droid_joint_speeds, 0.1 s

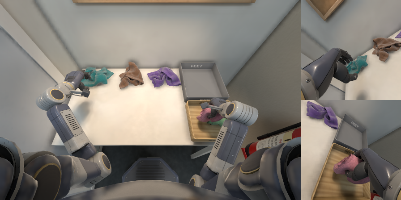R joints 52 -5 -28 123 4 -86 -10, 378 -307 935, -5 1 -100, 96 -26 -5, 23, tips 15 27 124, 21 66 125, 4 65 125, -13 61 122, -28 62 109. L joints 6 11 26 108 28 -65 -34, 524 336 1001, 42 0 -91, -91 0 -42, 45, tips 15 -17 124, 21 -76 126, 4 -77 125, -13 -77 122, -28 -79 109. Torso joints 661. Base. Head 0 58. Camera 101 0 1508, 53 0 -85, 0 -100 0

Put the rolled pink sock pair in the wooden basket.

[0.00, -0.25, 0.08, -0.26, -0.03, 0.47, -0.16, 0.78, 0.000, 0.000, 0.000, 0.000, 0.000, 0.000, 0.000, 0.000, 0.000, 0.000, 0.000, 0.000, 0.000, 0.000, 0.000, 0.00, 0.00, 0.00, 0.00, 0.00, 0.00, 0.00, 0.53, 0.000, 0.000, 0.000, 0.000, 0.000, 0.000, 0.000, 0.000, 0.000, 0.000, 0.000, 0.000, 0.000, 0.000, 0.000, 0.000, 0.000, 0.000, 0.00, 0.00, 0.00]
